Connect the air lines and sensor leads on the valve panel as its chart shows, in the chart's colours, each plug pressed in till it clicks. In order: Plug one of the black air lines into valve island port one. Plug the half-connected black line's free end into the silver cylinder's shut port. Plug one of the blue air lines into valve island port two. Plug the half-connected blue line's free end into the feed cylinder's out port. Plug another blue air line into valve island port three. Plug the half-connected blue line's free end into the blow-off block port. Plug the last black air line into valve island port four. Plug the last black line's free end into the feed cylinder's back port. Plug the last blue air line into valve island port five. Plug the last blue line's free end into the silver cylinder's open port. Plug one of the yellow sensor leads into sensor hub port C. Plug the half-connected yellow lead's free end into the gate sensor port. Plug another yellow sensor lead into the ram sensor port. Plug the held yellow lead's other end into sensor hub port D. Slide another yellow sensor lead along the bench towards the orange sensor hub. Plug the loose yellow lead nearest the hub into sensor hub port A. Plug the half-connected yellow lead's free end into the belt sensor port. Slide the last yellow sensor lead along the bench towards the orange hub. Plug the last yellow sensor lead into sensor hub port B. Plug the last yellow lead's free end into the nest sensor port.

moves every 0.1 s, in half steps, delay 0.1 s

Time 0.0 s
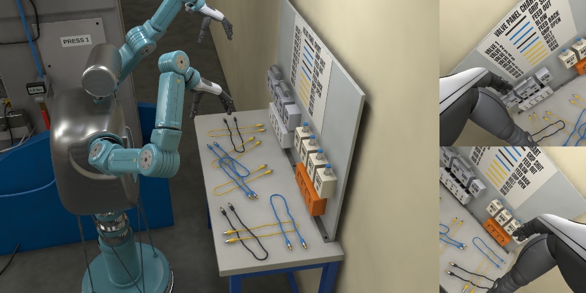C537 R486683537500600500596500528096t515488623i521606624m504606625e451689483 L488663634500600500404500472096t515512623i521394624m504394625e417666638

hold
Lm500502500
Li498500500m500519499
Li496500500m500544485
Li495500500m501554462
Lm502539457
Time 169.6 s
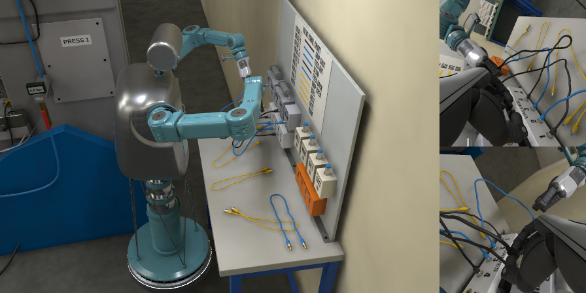C537 R537753652539592507483500598001t517535606i519558607m507545563e512705555 L526747692538592505489500599012t517472606i517434608m507456574e454714760

R494508612t503516491 L454494604500496492500e397510530
R496508608502498500500 L454492604502498492500
R500510602 L454492604502498492500
R509514590 L456494602502496492500
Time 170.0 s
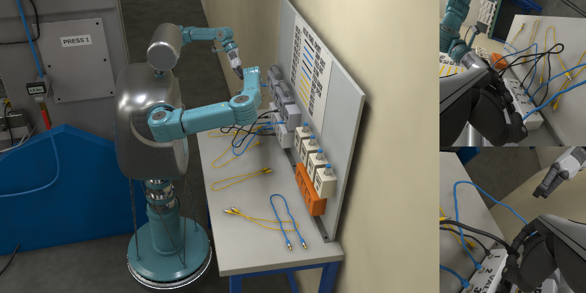C537 R536754675538592507481500598001t517536605i520558607m507545563e514706578 L516746714544589506487500599012t517472606i517434608m507456574e433717766

R528516561e490518566 L460494595502496494500
R543518532 L467494579502498494500
R536514509 L480496545
hold
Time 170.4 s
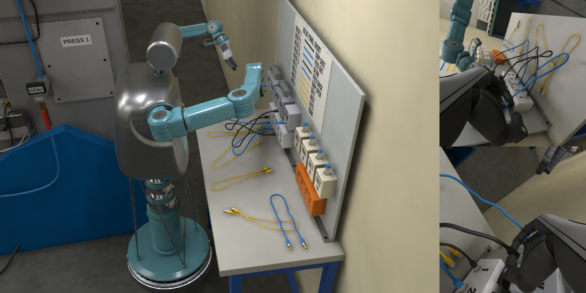C537 R541758689538592507481500598001t517536605i520558607m507545563e513710593 L508744734549587508485500599012t517472606i517434608m507456574e417719767

Rt503514493i502486492 L500500502
Rt503510495i501490494m500501499
Rt503506498i501493497
Rt502506498
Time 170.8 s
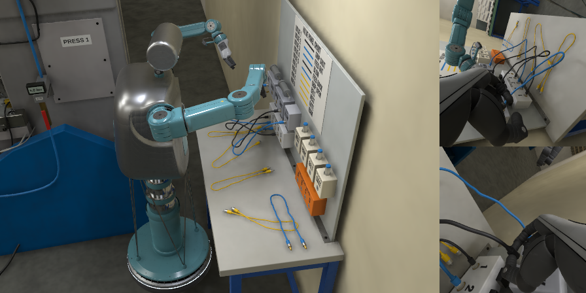C537 R542759689539592508481500598001t517535605i518558607m507545563e513712593 L507744736549587508485500599012t517472606i517434608m507456574e416719767

hold
R502500500500500502500t501507497i501493496
R504502502498502510500
R506504504497506518500
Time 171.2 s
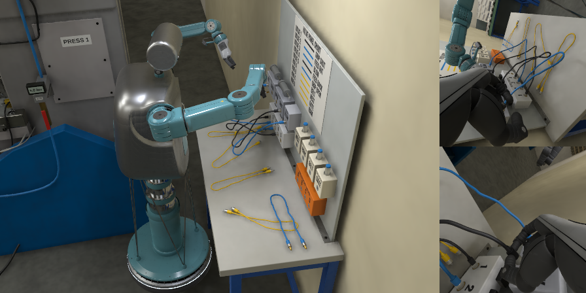C537 R542759689538592508481500598002t517534606i519558608m507546562e513712593 L507744736549587508484500599012t517472606i517434608m507456574e416719767

R506504506497508520500
R506504506497508520500t502509496i502492495m500499501
R504504504497504514500t502507497i501493496
Rt502509495i501492495
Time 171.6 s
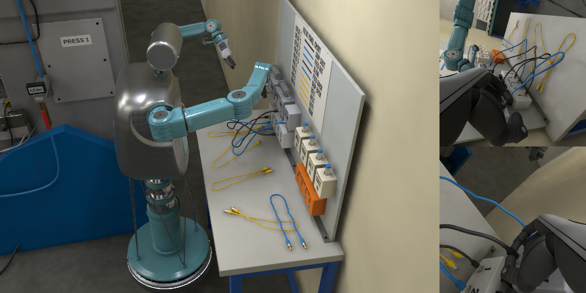C537 R543759690528596505485500599002t517534606i519558607m507546562e511714598 L507744736549587508484500599012t517472606i517434608m507456574e416719767

R500500500t502508496
Rt501507497i501494497
hold
hold
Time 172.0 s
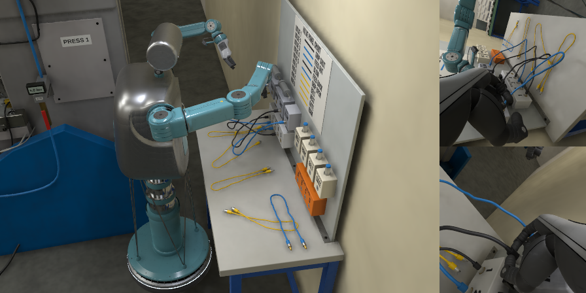C537 R543760690524597504486500599002t518534606i519557607m507545563e511715599 L507744736549587508484500599012t517472606i517434608m507456574e416719767

hold
R502502504
R506504510498498498500
R510504510
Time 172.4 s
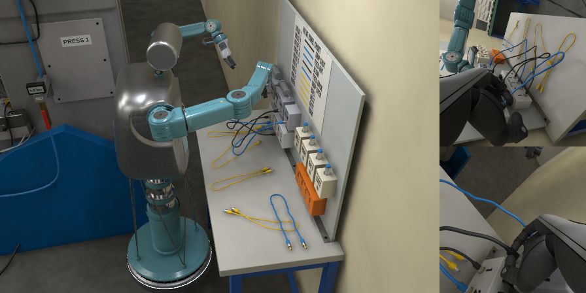C537 R544760690524597504486500599002t517534606i519558607m507545563e511715599 L507744736549587508484500599012t517472606i517434608m507456574e416719767

R512502506500500500500t502508497i501493496
R514500503t502507497
R516500501
hold
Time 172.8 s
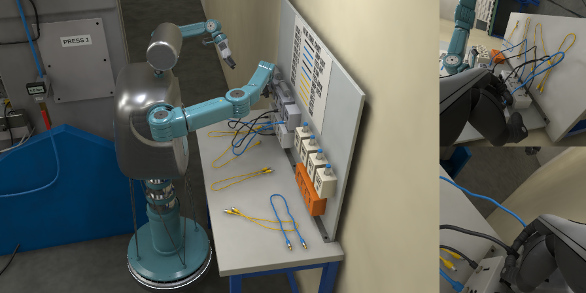C537 R546760692524597503485500599002t518534606i518558607m507545563e510716603 L507744736549587508484500599012t517472606i517434608m507456574e416719767

Rt501508496
R504500500t501510495i502491495
Rt501512494i502490494
Rt501514493i502488493
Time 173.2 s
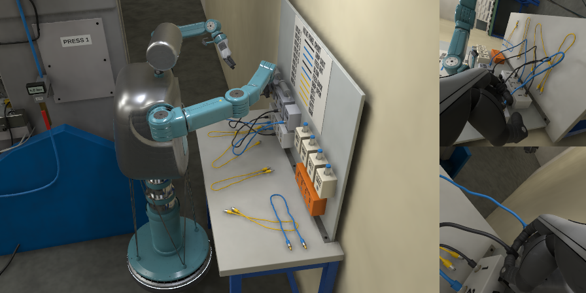C537 R547761692524597503485500599002t519534606i519557607m507545563e509716603 L507744736549587508484500599012t517472606i517434608m507456574e416719767

Rt501515492i503487492
R504496500500490500500t501516491i501485491
R502492500500476500500t501517491
R512492498500476500500
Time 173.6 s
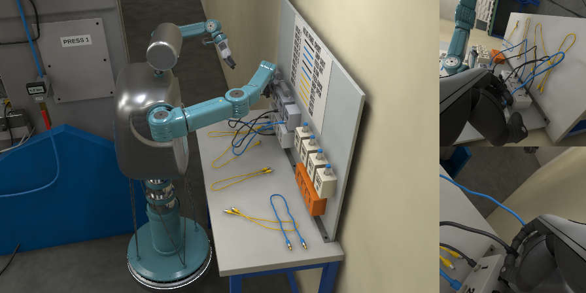C537 R547760692524597504483500599001t519535605i519557607m507545563e509717604 L507744735549587508484500599012t517472606i517434608m507456574e416719767

R518496499
R524498501
R528498499
R526500495
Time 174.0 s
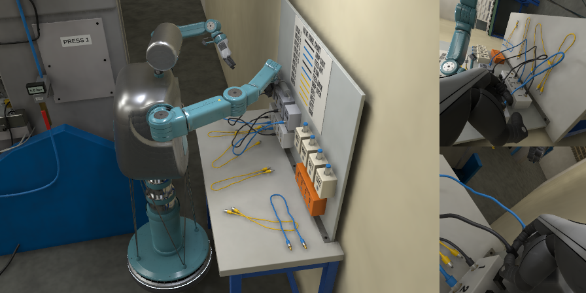C537 R549759692523597507472500596001t520535606i519557607m507545563e507718609 L507744735549587508484500599012t517472606i517434608m507456574e416719767

R518500493
R508500494
R496500498
R492500500
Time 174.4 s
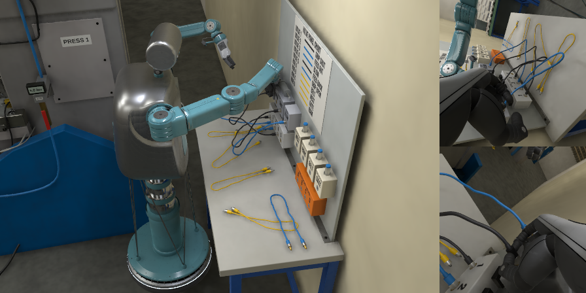C537 R550759692524597507472500596001t521535606i519557607m507545563e506718610 L507744736549587508484500599012t517472606i517434608m507456574e416719767

hold
Rt500513493i503487491
Rt499509496i502490494m500501499
Rt499510495i502489493
Rt500512494i503488493
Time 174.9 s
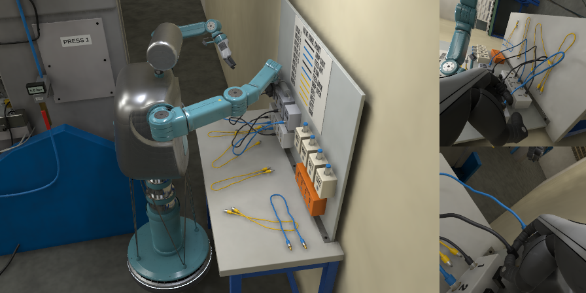C537 R549759692524597506473500596001t519535606i518558607m507545563e507718608 L507744736549587508484500599012t517472606i517434608m507456574e416719767

Rt500511494i502489493
Rt500505498i501495498
R500498500t500499500i500501500
R486478497t500499500
R468452491t500498500i500501499e516466457
R467446461500508498500t500498500i500502500
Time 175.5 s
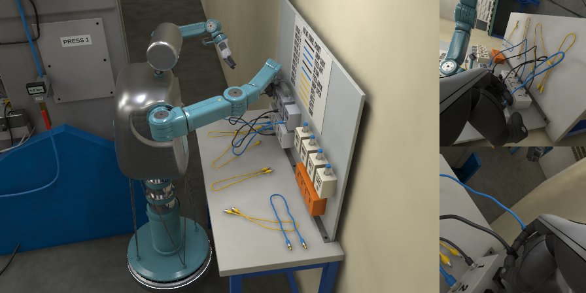C537 R548758692523597506473500596004t518533606i518559608m507546562e508717607 L507744736549587508484500599012t517472606i517434608m507456574e416719767

R479460423500516496500t500494501i499507500m500499505
R494480398500522496500t499496501m500499506
R504492388500524496500t499497500m500498508
R508500388498526496500m500499507e504470382
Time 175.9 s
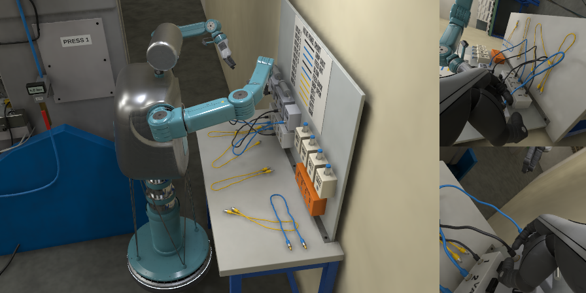C537 R543749679527596504482501598011t518528607i518564607m507545566e514709586 L507744736549587508485500599012t517472606i517434608m507456574e416719767

R508500388498526494500
R508500388498526494500m499500503
R510500386498526494500
R510500388498526496500m500500501
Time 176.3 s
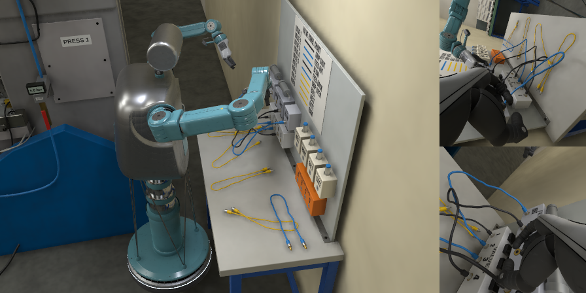C537 R545749655532595499501501600012t517528607i517566607m506543573e513704563 L507744736549587508484500599012t517472606i517434608m507456574e416720767

R510500388498526496500e470494405
R508500388498526496500e463490411
R508500388498526494500
R508500390498526494500
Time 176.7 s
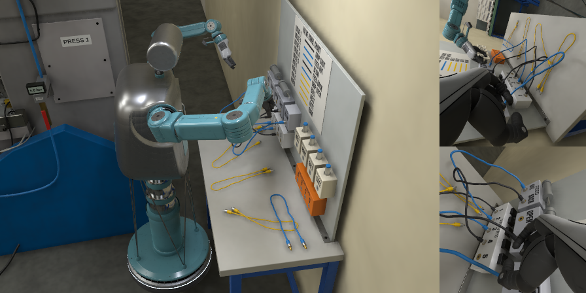C537 R547749631535594492520501598012t517528607i517566607m506543574e507702542 L507744736549587508485500599012t517472606i517434608m507456574e416719767

R510502390496526494500
R510502388496526494500
R510500388498526494500
R508500388498526496500e442514436
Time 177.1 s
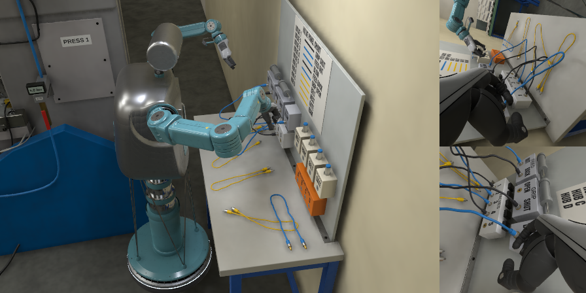C537 R549749608537592484538501593012t517528607i517566607m506543574e497705526 L507744736549587508485500599012t517472606i517434608m507456574e416719767

R508500390496526496500e442510444
R510500390496526496500
R510500390496526496500
R508500388494526496500
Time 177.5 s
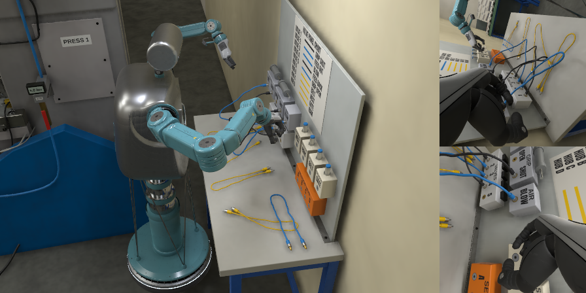C537 R551749585536590476554500584012t517528607i517566607m506543574e485708513 L507744736549587508484500599012t517472606i517434608m507456574e416719767

R508500390494526496500
R508498390494526496500
R510498390494526496500
R510500388494526496500
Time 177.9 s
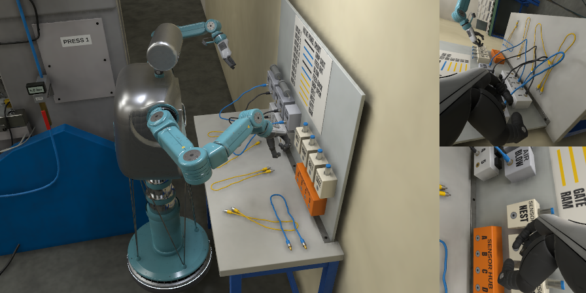C537 R552749561534588467569501573012t517528607i517566607m506543574e473714505 L507744736549587508484500599012t517472606i517434608m507456574e416719767

R508502388494526496500
R508500388494526496500
R508500390494526496500
R510504390494526496500
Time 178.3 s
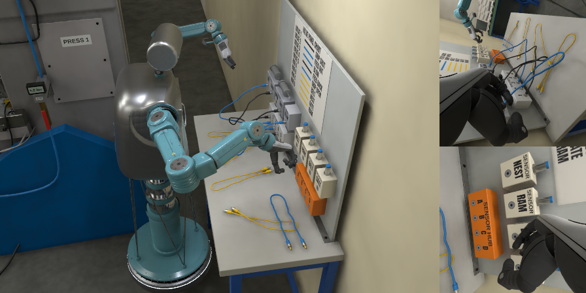C537 R554749537529586458581501558012t517528607i517566607m506543574e464718501 L507744736549587508484500599012t517472606i517434608m507456574e416719767

R510510390494526496500
R508532400494526496500
R507558416494526496500
R504586444494524498500
